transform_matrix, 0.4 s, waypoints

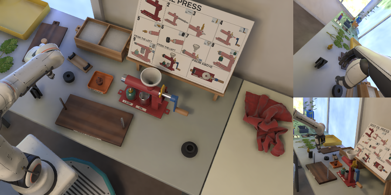R 422 291 111, 13 3 -99, -4 100 3, 48, tips 21 32 177, 33 101 178, 9 101 178, -14 57 94, -30 55 85. Base. Camera 127 -539 1307, 36 29 -89, 62 -78 0
matrix: -0.991 -0.041 0.127 0.422 -0.037 0.999 0.032 0.291 -0.128 0.027 -0.991 0.111; gripper: 0.048; thumb: 0.021 0.032 0.177; index: 0.033 0.101 0.178; middle: 0.009 0.101 0.178; ring: -0.014 0.057 0.094; little: -0.030 0.055 0.085
base: 0.000 0.000 0.000

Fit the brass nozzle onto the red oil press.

matrix: -0.976 -0.216 0.019 0.327 -0.216 0.976 0.025 0.421 -0.024 0.020 -1.000 0.104; middle: 0.009 0.102 0.178; little: -0.030 0.056 0.084
